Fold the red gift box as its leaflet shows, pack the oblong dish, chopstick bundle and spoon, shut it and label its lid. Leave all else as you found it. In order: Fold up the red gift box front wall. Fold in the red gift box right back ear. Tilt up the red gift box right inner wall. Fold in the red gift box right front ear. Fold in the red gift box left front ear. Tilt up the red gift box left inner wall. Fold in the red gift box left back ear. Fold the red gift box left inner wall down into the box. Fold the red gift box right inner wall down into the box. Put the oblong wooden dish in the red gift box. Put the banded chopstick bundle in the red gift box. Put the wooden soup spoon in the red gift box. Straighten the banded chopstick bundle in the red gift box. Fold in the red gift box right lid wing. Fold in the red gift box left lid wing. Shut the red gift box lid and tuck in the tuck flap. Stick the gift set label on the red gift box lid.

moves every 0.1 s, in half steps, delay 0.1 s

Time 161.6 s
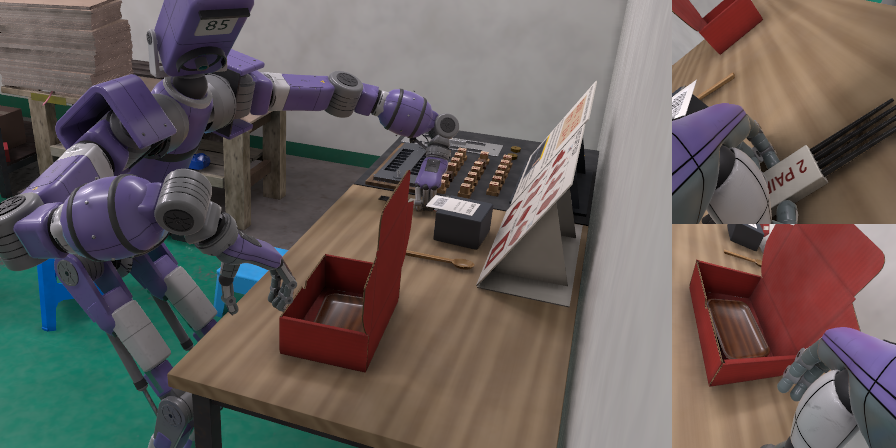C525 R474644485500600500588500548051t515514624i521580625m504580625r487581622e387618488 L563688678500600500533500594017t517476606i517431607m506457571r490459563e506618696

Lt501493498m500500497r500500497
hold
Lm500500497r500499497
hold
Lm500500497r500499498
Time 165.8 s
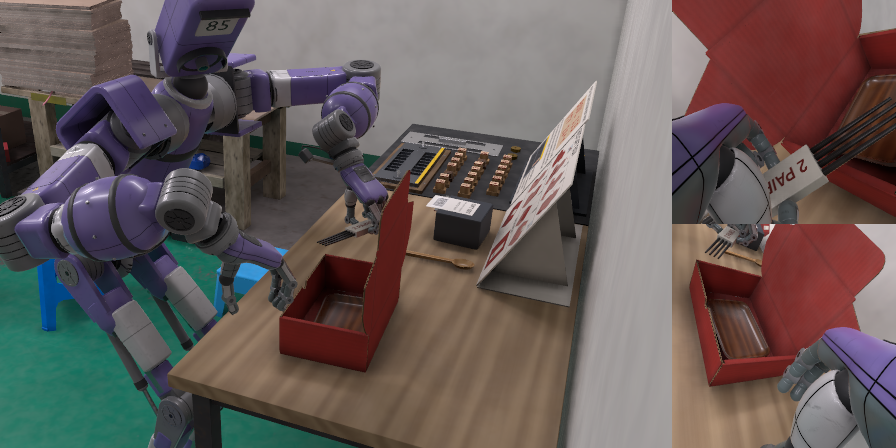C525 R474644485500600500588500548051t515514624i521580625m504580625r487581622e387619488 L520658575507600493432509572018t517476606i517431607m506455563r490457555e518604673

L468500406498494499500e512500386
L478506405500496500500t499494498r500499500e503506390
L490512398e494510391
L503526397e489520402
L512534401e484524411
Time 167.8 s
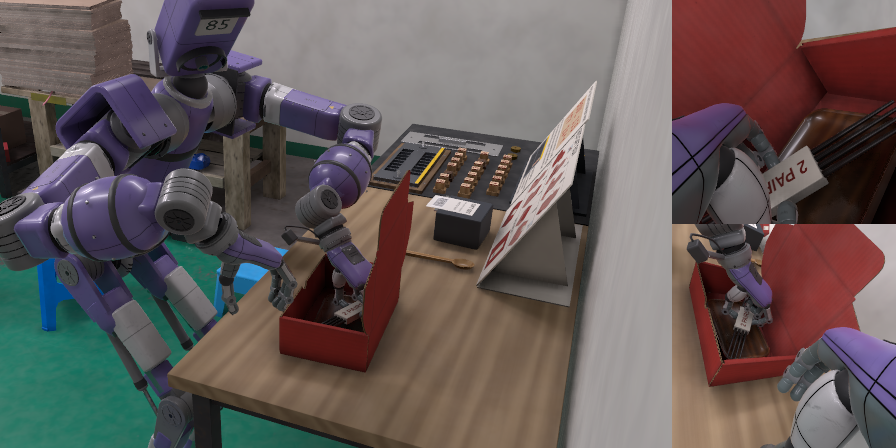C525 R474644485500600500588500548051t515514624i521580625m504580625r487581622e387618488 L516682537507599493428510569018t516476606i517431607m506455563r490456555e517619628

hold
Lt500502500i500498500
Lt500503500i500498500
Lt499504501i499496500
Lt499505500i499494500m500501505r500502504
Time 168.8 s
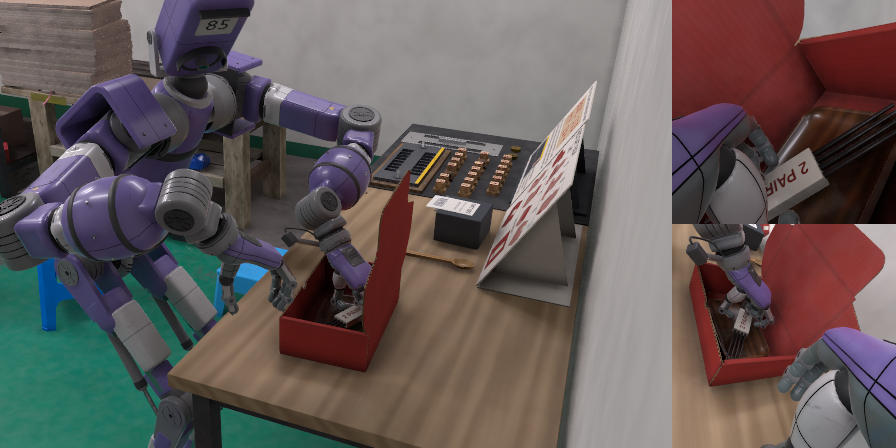C525 R474644485500600500588500548051t515514624i521580625m504580625r487581622e387618488 L516683537508599493428510569029t516483607i516423608m506456571r490460563e517620628

Lr500500501
Lm500500501
hold
L500484500
L500462500
L499434502
L496412502t501499500i500501500e507444504
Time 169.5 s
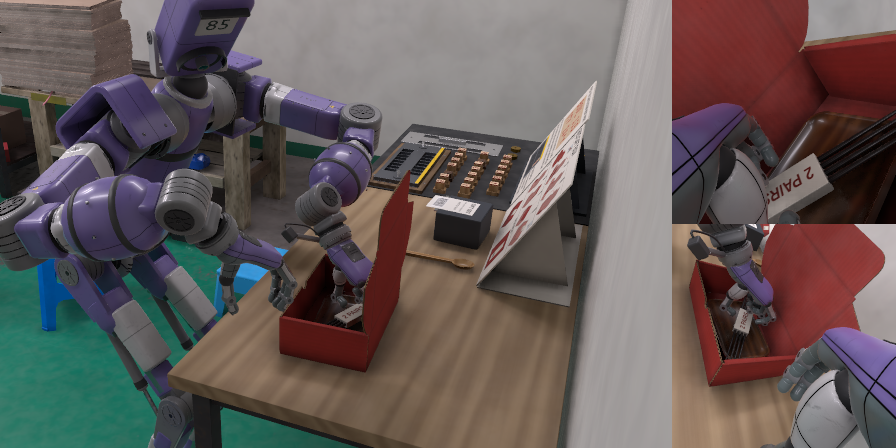C525 R474644485500600500588500548051t515514624i521580625m504580625r487581622e387618488 L516680537508599493428510569029t516483607i516423608m506456574r490460566e517618629

L492408505t501495500i500505500e506440506
L489416510502504501500e506448513
L489434531503514502500t501496500i501505500e510458540
L491450558505524503500i501505500
L499464578506532506500
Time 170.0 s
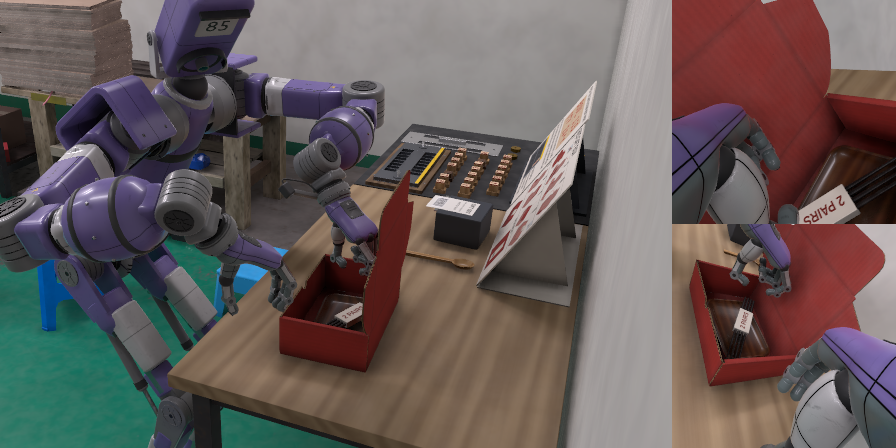C525 R474644485500600500588500548051t515514624i521580625m504580625r487581622e387619488 L514658540507600493432510572021t517478607i517428608m506456574r490460566e519605633

L507478588506536506500t500499500i500502500
L518486593505536503500e500486617
L527492594503534502500t500498499i500503499m500500499
L532496597502532501500t500498500i499500500m500500501
L536500602502532501500t500499500i500499500m500500501
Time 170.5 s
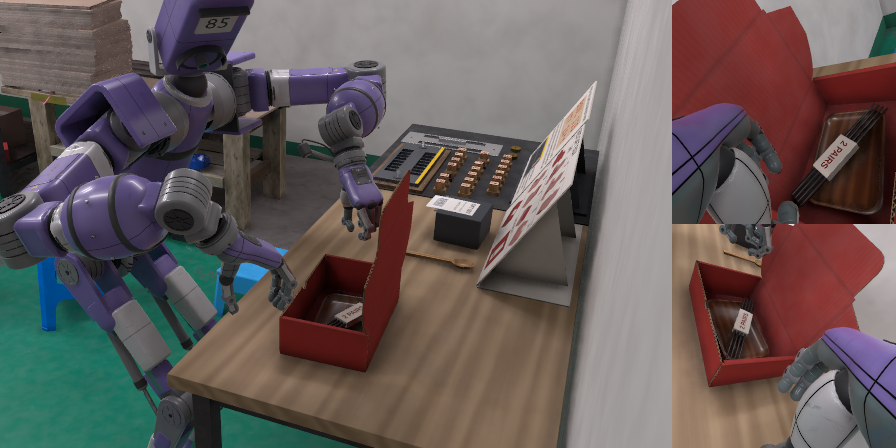C525 R474644485500600500588500548051t515514624i521580625m504580625r487581622e387618488 L517652563503600496457505590017t517476606i517432607m506456574r490460566e520600662

L540498604502532501500
L539498597503532502500
L542498589504532501500
L545500574503530499500
L561508564502530501500
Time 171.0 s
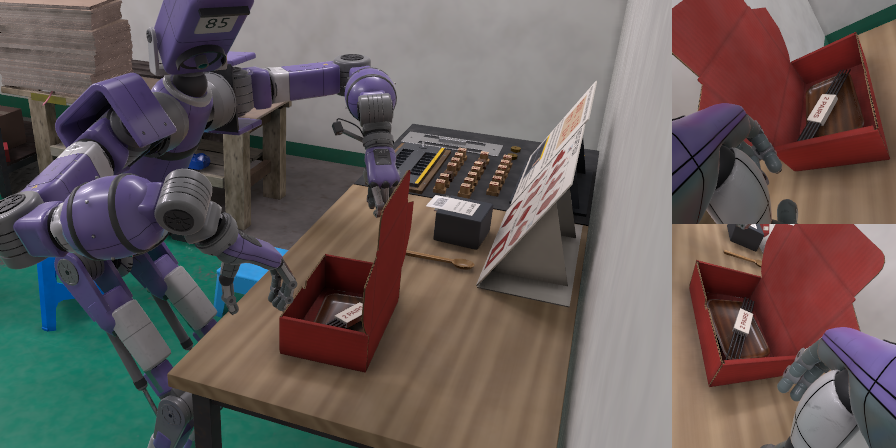C525 R474644485500600500588500548051t515514624i521580625m504580625r487581622e387618488 L527651590501600497485503599017t517475606i517431607m506456575r490460566e512603688

L580514550502530501500
L596520536503532499500
L596524522503532499500e525510454
L592536512503532499500
L589552506504532498500
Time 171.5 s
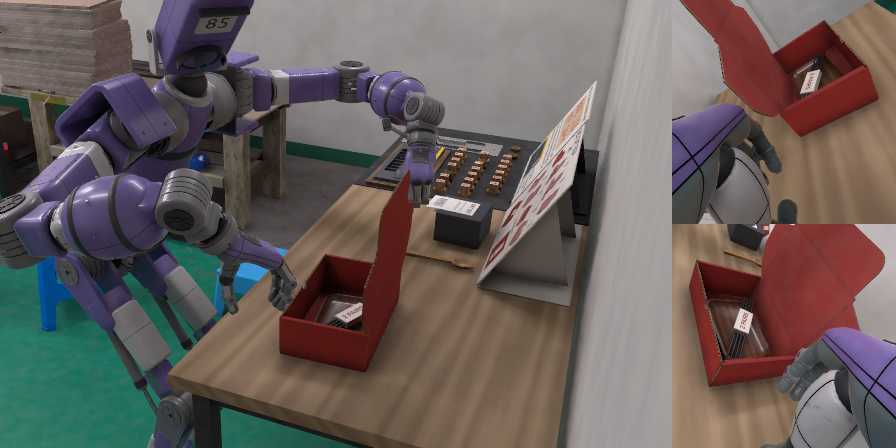C525 R474644485500600500588500548051t515514624i521580625m504580625r487581622e387618488 L548655602500600498513502599017t517475606i517431607m506456575r490460566e513607687

L584562502504532498500
L575562499503528499500
L553550499501522498500
L524526499
hold
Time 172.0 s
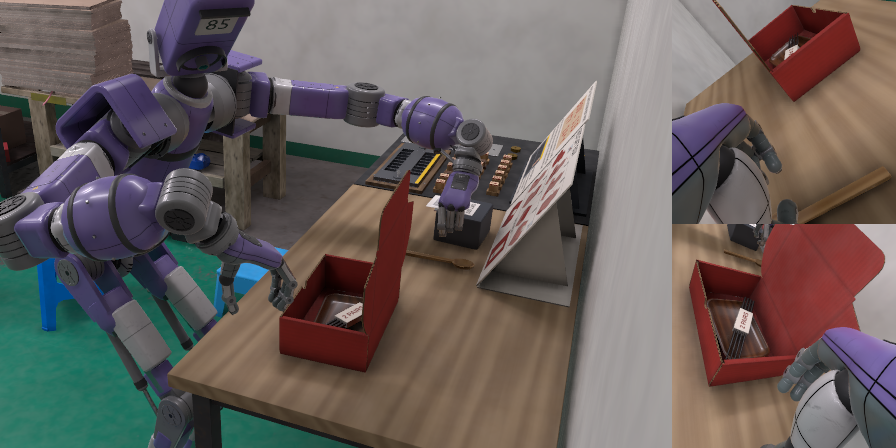C525 R474644485500600500588500548051t515514624i521580625m504580625r487581622e387618488 L568669602499600499539502592017t517475606i517431607m506456575r490460566e520615663

hold
hold
hold
L498532499503502499500
L497564498
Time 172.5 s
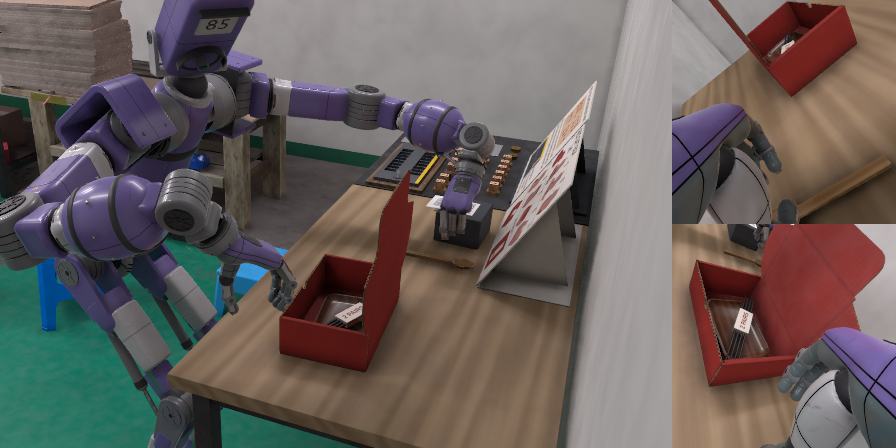C525 R474644485500600500588500548051t515514624i521580625m504580625r487581622e387618488 L569670602500600499539500592017t517475606i517431607m506456575r490460566e520615662

L497574498500502500500
L498562499
L500548500e500518486
L500538500
L500522500
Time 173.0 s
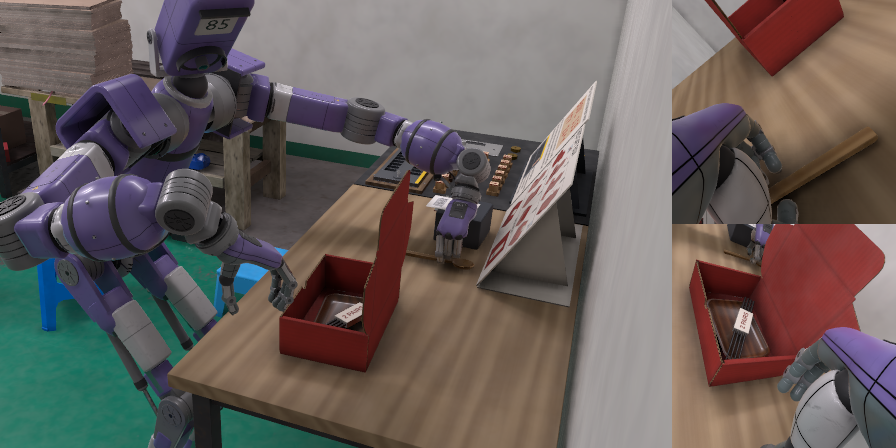C525 R474644485500600500588500548051t515514624i521580625m504580625r487581622e387618488 L568686602500600500541500591017t517475606i517431607m506456575r490460566e519623658

L500508500
hold
Lt500497500i500502501
Lt500495500i500504501
hold
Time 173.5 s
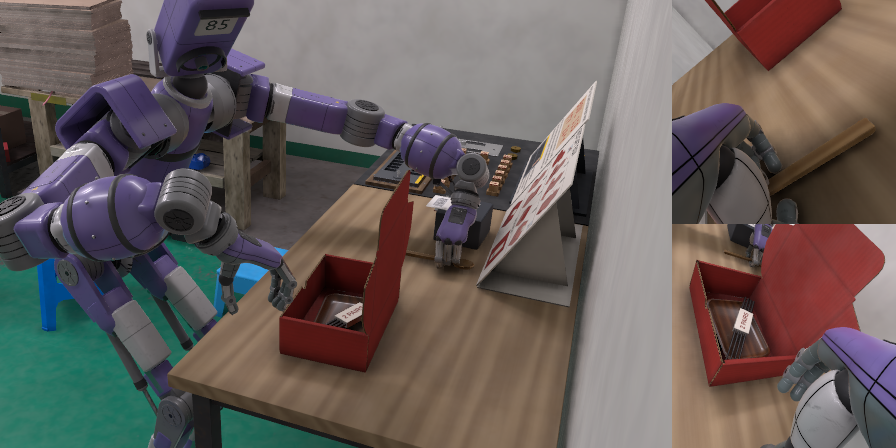C525 R474644485500600500588500548051t515514624i521580625m504580625r487581622e387618488 L568688602501600500541500591015t517474606i517432607m506456575r490460566e519624657

Li500504501
Li500504501
Lt500498501i500504501
Lt500498501i500504501
Lt500497500i500504501
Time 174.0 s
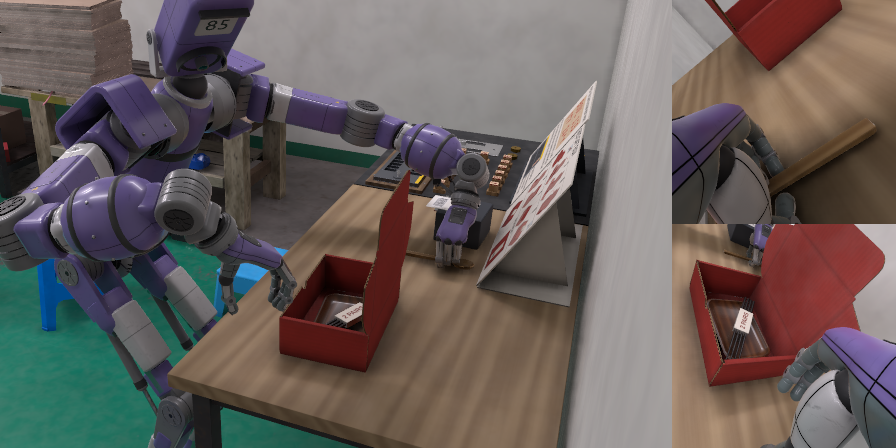C525 R474644485500600500588500548051t515514624i521580625m504580625r487581622e387618488 L568688602501600500541500591007t517470606i518438607m506456575r490460566e519624657

Lt501497500i501504501
Lt501496500i501504501
Lt500498500i500504500
Lt500499499i500502499m500500499
Lt501496497i501504497m500500497r500500498
Lt501494496i501506496r500500497
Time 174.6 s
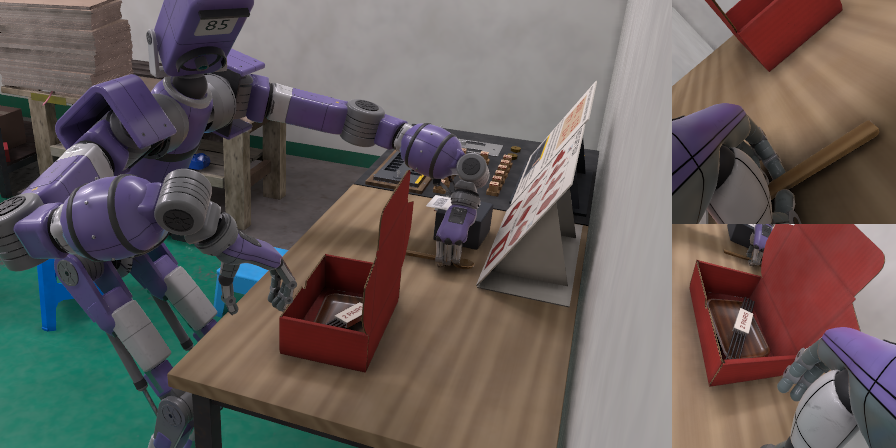C525 R474644485500600500588500548051t515514624i521580625m504580625r487581622e387618488 L568688602500600499541500591003t517467607i518442607m506456574r490460566e519624657

Li501506498m500500497
Lt501494498m500500497r500500497
Lm500500497r500500497
Li501507498m500500497
Lt501493497m500500497r500499497
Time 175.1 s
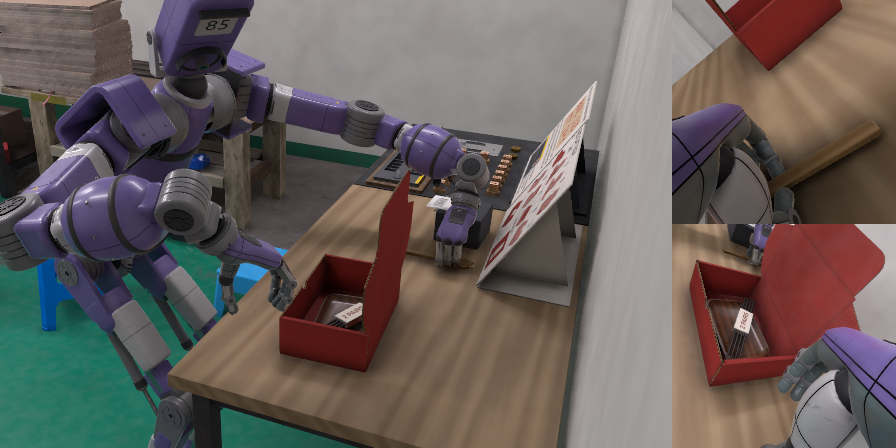C525 R474644485500600500588500548051t515514624i521580625m504580625r487581622e387618488 L568688602500600500541500591001t518466606i519442606m506456569r490460561e519624657

hold
Lm500500497r500499497
hold
Lm500500497r500499498
hold
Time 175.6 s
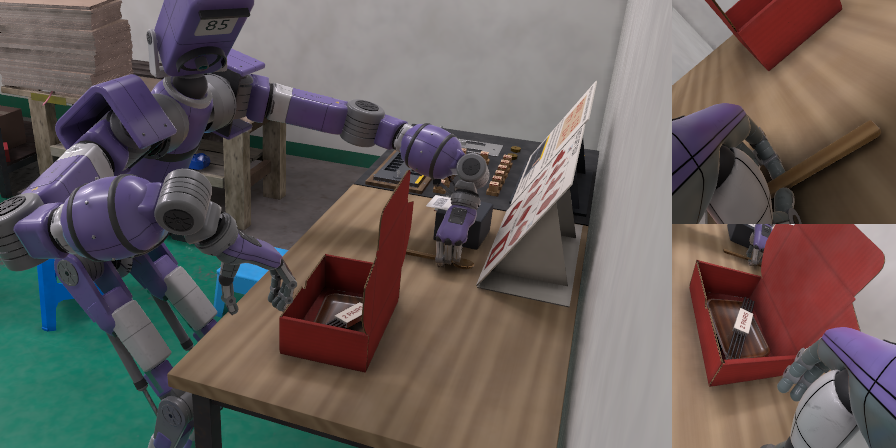C525 R474644485500600500588500548051t515514624i521580625m504580625r487581622e387618488 L568688602500600500541500591001t518466606i519443607m506456565r490458557e519624657

hold
L501496503
L501484503
L499464502
L500444500
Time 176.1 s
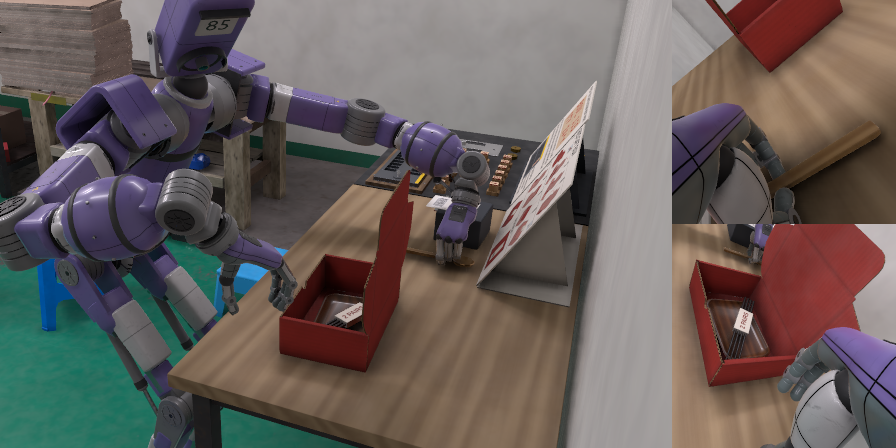C525 R474644485500600500588500548051t515514624i521580625m504580625r487581622e387618488 L568686602500600500541500591001t518466606i519443607m506456563r490458556e519623657

L500420500
L497404501e505450522
L487410506500494500500
L472432513502486501500
L453454524502478501500
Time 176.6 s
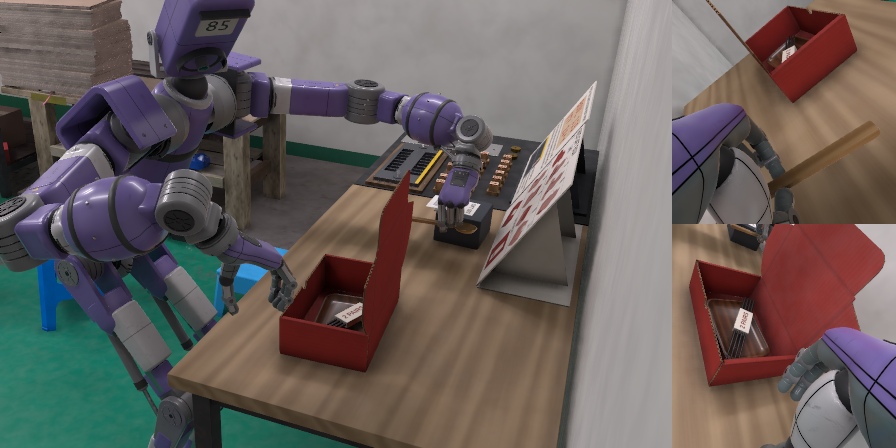C525 R474644485500600500588500548051t515514624i521580625m504580625r487581622e387619488 L566665603501600500538499593001t518466606i519443607m506456563r490458556e520613665

L435464530501470503500
L425474530501464503500
L425486523503464502500e459480585
L419496512503466502500e461482570
L410500499501464503500e462486561
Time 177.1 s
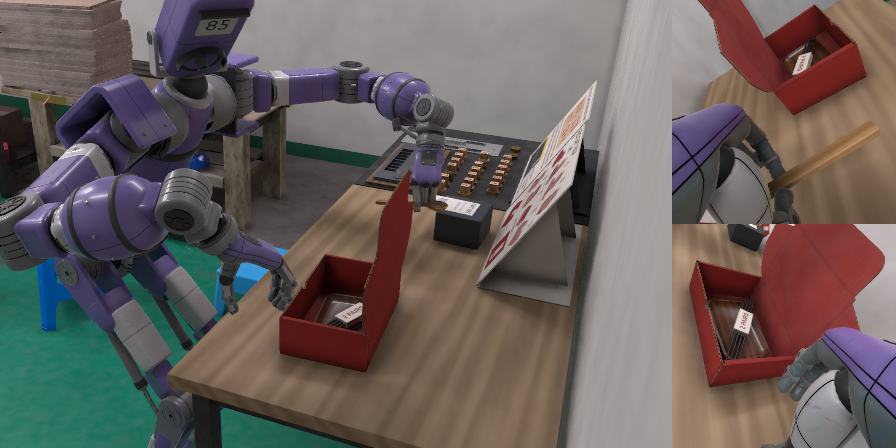C525 R474644485500600500588500548051t515514624i521580625m504580625r487581622e387618488 L549658610500600503509497600001t518466606i519443607m506456563r490458556e512608689

Re500500500 L405502488501464503500
L407498478503462502500
L421498468503462502500
L440502461502464504500
L461500453501466503500
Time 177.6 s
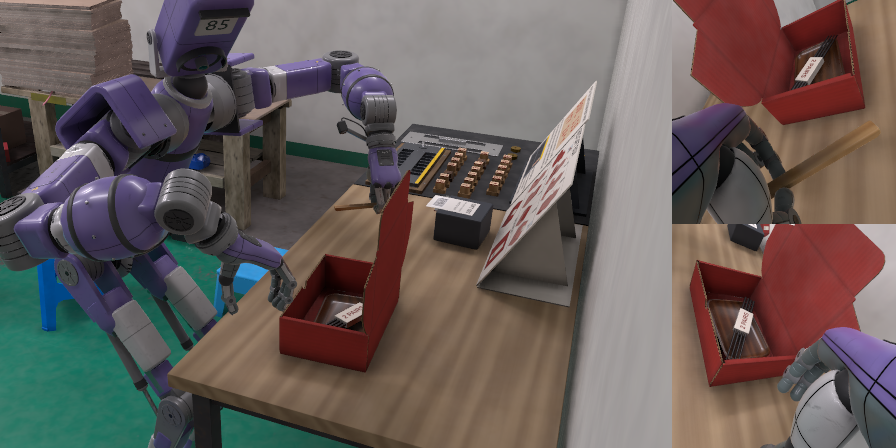C525 R474644485500600500588500548051t515514624i521580625m504580625r487581622e387618488 L526658605498600505475495597001t518466606i519443607m506456563r490458556e505604699

L479500451501466503500
L487500446502462501500
L490500446503462502500
L490500441503462502500
L490500439502462501500
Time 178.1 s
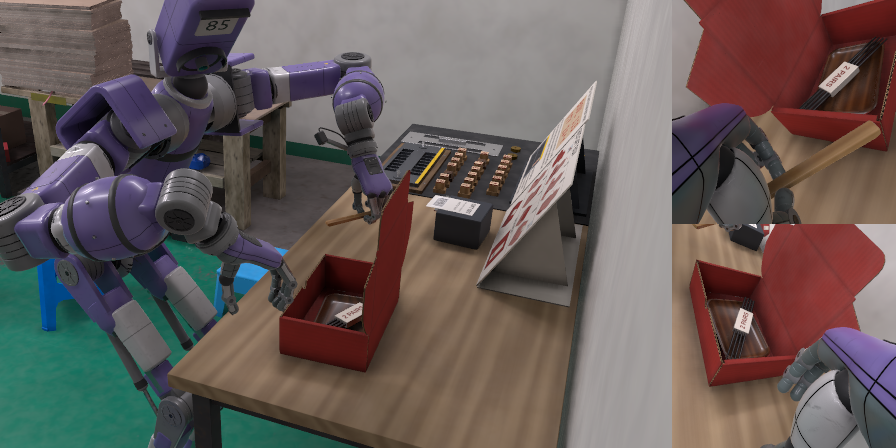C525 R474644485500600500588500548051t515514624i521580625m504580625r487581622e387618488 L521658592495600505448493585001t518466606i519443607m506456563r490458556e513602686

L489500436503464499500
L488500435503466499500
L487500432502470501500
L488500430502474501500
L486500426502478501500
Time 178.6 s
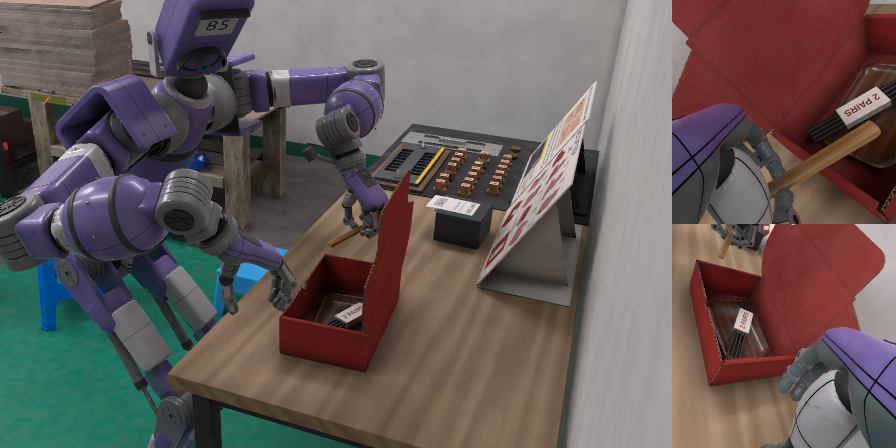C525 R474644485500600500588500548051t515514624i521580625m504580625r487581622e387618488 L518658575492600506424490565001t518466606i519443607m506456563r490458556e520601663

L481500426501484498500e499490406
L475506422501492498500
L469512415
L462528411t500494497i501507496m500499500r500499500
L459534416e477522407
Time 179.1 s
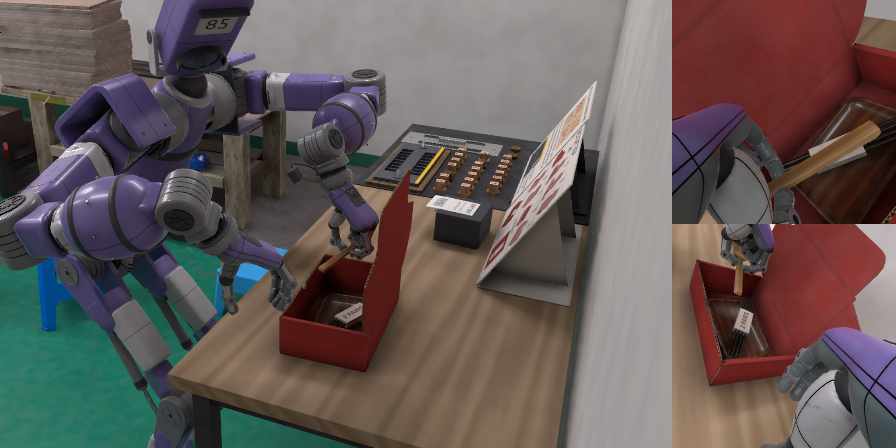C525 R474644485500600500588500548051t515514624i521580625m504580625r487581622e387618488 L511660552491599506417489554001t518466606i519443607m506456563r490458556e520601637

L472524448e484510444
hold
L500500500
hold
hold
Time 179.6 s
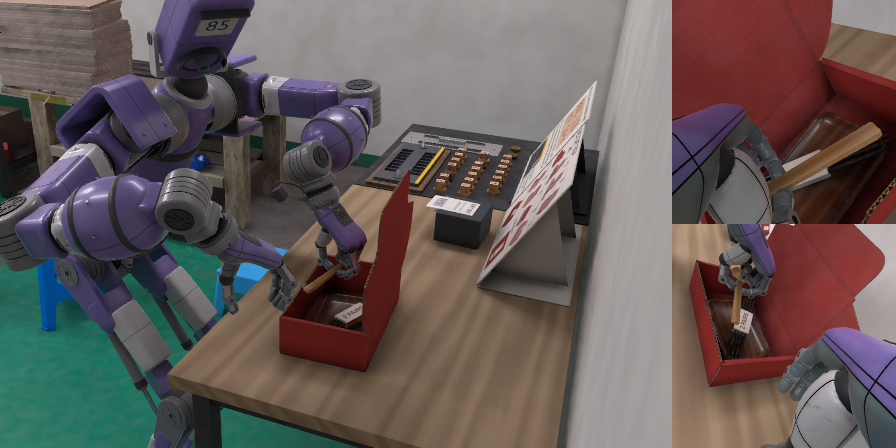C525 R474644485500600500588500548051t515514624i521580625m504580625r487581622e387619488 L506664543491599506417489555002t517466606i518443607m506455563r490457556e516603624

L500500500500498500500
L500518500498498499500t501489495i502511493r500500501
L499552502t502484492i503515490
L498570503499500497500
L496568502t502483491i503516490r500500499
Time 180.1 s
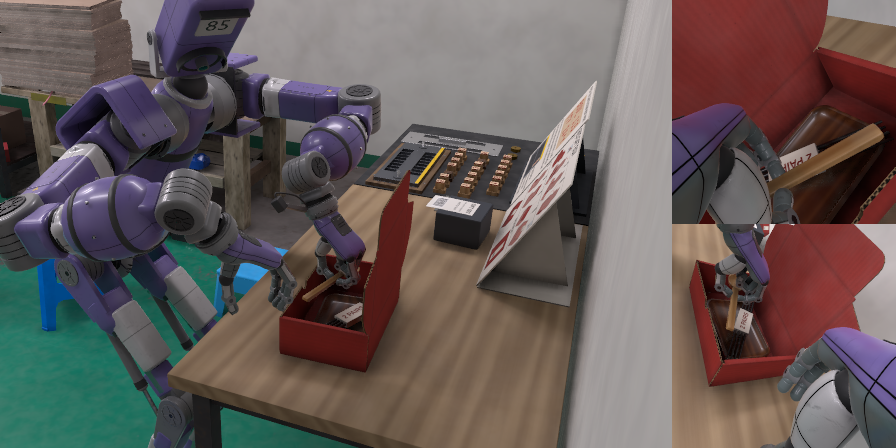C525 R474644485500600500588500548051t515514624i521580625m504580625r487581622e387619488 L506669543492600505416490554001t517465606i519443607m506455563r490457556e516606624

L497556501498502499500e498526496
L500546500
L500528500t502491496i501508496
L499516502t501500500i500500501r500500501
Lt501500500i500498501
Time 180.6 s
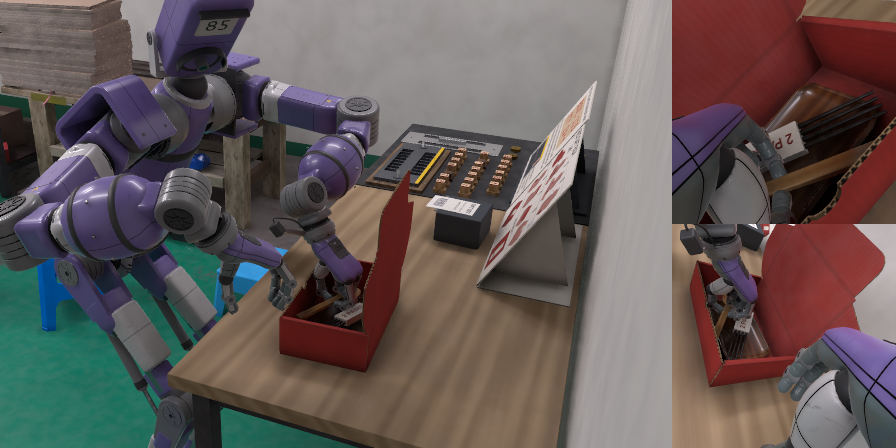C525 R474644485500600500588500548051t515514624i521580625m504580625r487581622e387619488 L506681543493600504417492555001t515466606i520445606m506455563r490457556e516613624

L501504498t501501500i500499499
Lt501503501i500499499
Lt500503500i500498499
Lt500504500
Lt500501499i499497500m500500502r500501501
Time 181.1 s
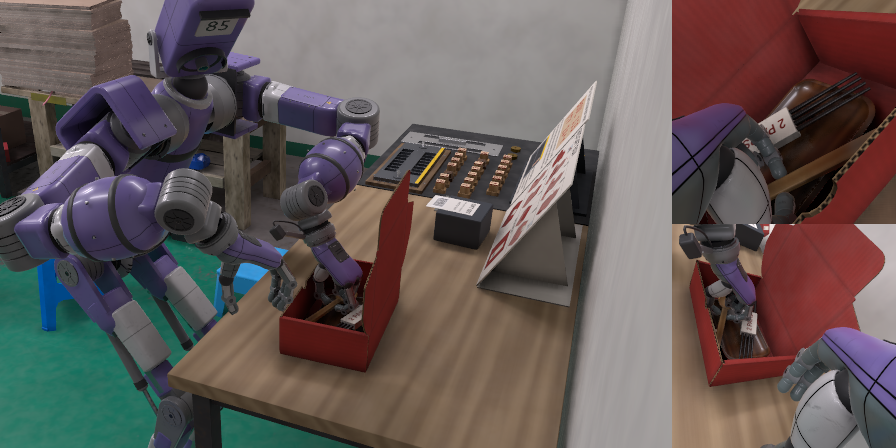C525 R474644485500600500588500548051t515514624i521580625m504580625r487581622e387619488 L506683543493600505417491555006t516469607i520440607m506455563r490457556e516614623

Lm500501505r500502504
Li499498501m500501506r500501505
L500488500r500501504
L500470500
L500446500499500497500t500505500i499494500m500500503r500501502
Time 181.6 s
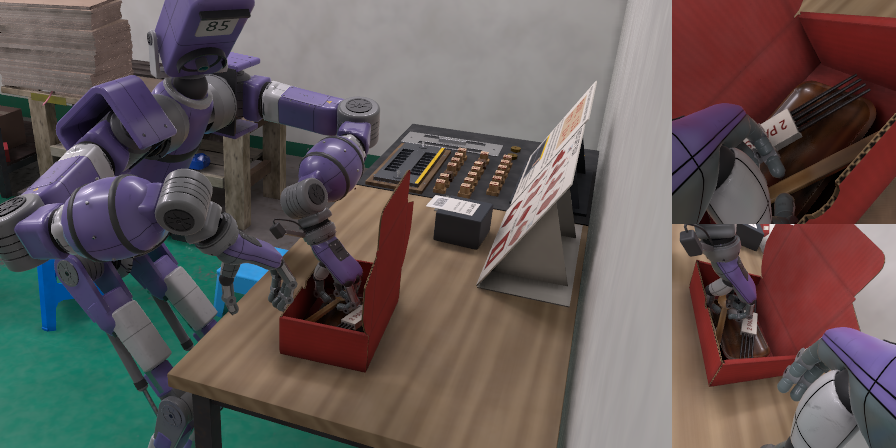C525 R474644485500600500588500548051t515514624i521580625m504580625r487581622e387619488 L506682543493600505417491555008t517470606i519437608m506456569r490459561e516614624

L498426503496502495500t500509500i498490500m500500504r500501503e505456510
L497416508495504492500e504448512
L498410513493506488500m500500502r500500502e504446519
L500414526490508489500e508452539
L504418548487508491500r500500501e515456572
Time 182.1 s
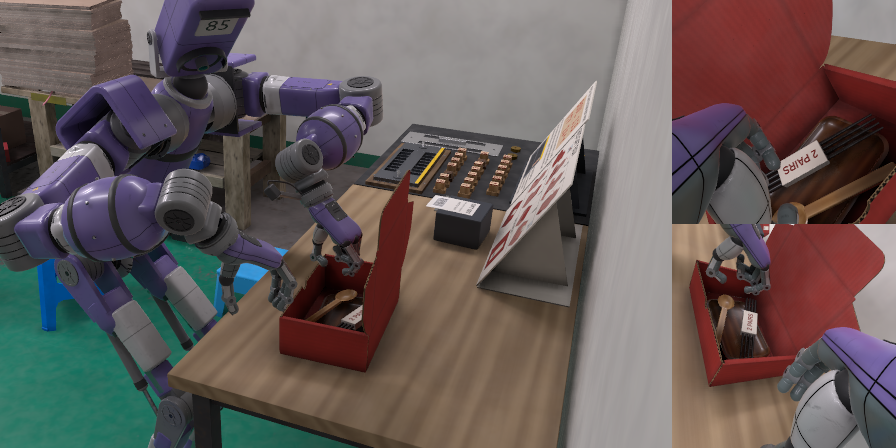C525 R474644485500600500588500548051t515514624i521580625m504580625r487581622e387619488 L506663545499600501418498557021t516478606i517428608m506456573r490460565e517603627

L508426565486508496500
L510434573485508497500
L506452557489508498500
L503478528
hold
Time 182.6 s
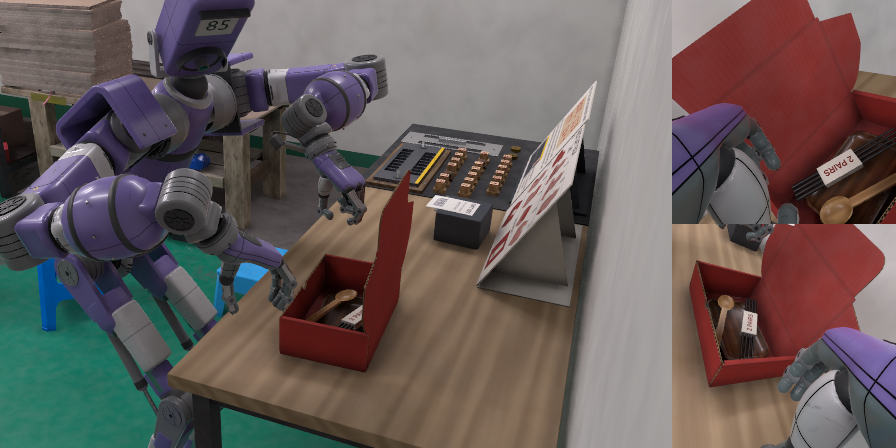C525 R474644485500600500588500548051t515514624i521580625m504580625r487581622e387618488 L508644560504599488423511563022t517479606i517427608m506456574r490460566e520595649

hold
L501500498500500500500
L504508483502500501500t500504501i500496500
L511524454507498504500
L515540429511498505500e494510422
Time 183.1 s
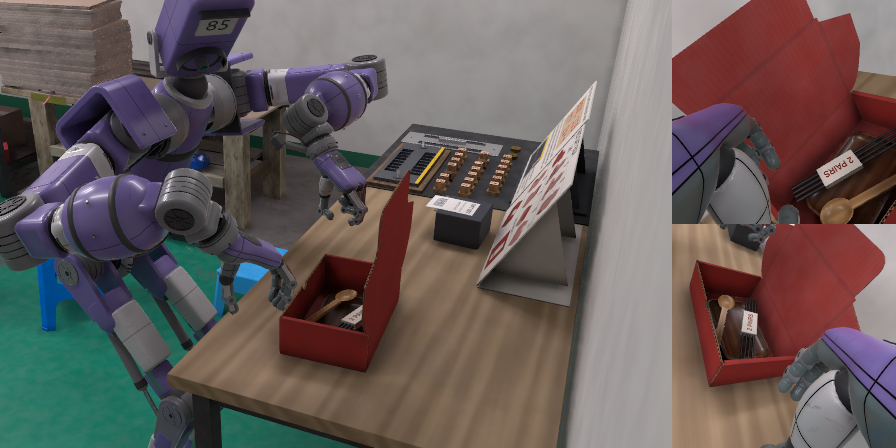C525 R474644485500600500588500548051t515514624i521580625m504580625r487581622e387619488 L508645558503599489423509563025t517481607i517425608m506456574r490460566e520595649

L518546414513498506500
L516548413513498506500
L513554413513498506500
L506558421508500505500
L496566428507500504500e472536429
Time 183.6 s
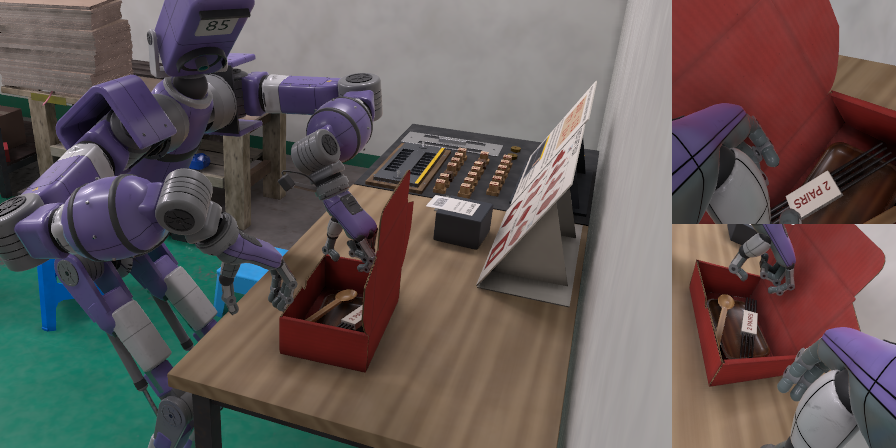C525 R474644485500600500588500548051t515514624i521580625m504580625r487581622e387618488 L512658536497600502421497562028t517482607i517423608m506456574r490460566e517600626

L491572444504500505500e473540439
L491578456502500504500
L492574471502500501500e481560471
L496562488500500500500e489560491
L498550499e493558500
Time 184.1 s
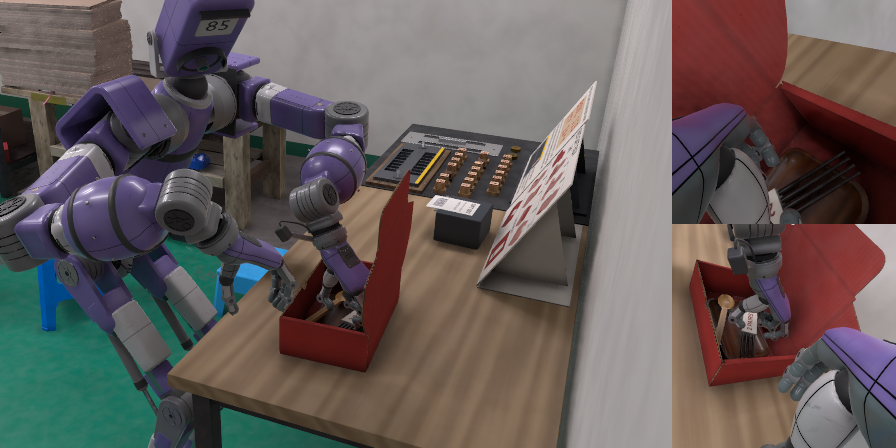C525 R474644485500600500588500548051t515514624i521580625m504580625r487581622e387619488 L510677524493600506422491562028t517482607i517423608m506456574r490460566e510612610

L500540500e494554506
L500530500e493540503
hold
hold
hold
